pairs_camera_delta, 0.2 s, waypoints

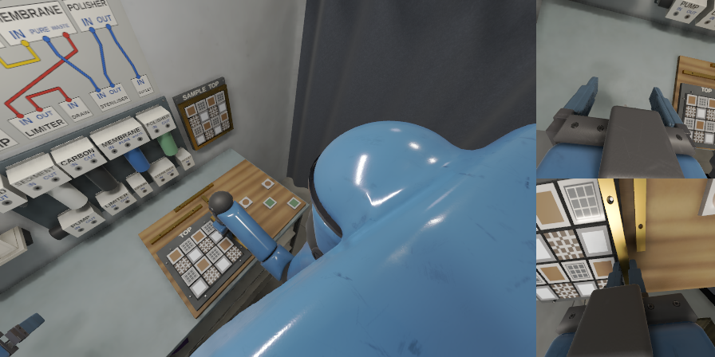R -146 217 792, 1 63 77, 63 -60 49, 15. L -563 353 424, -44 19 88, 68 -57 46, 94. Base. Camera 821, 0 -63 -77

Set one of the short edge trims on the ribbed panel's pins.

R: position x=-4 y=+4 z=-1 rotation rx=+0.0 ry=+1.9 rz=+2.8 grip=-15 | L: position x=+0 y=+1 z=+1 rotation rx=-0.6 ry=+0.3 rz=-0.1 | base forward=+0 left=+0 turn_left=+0.0
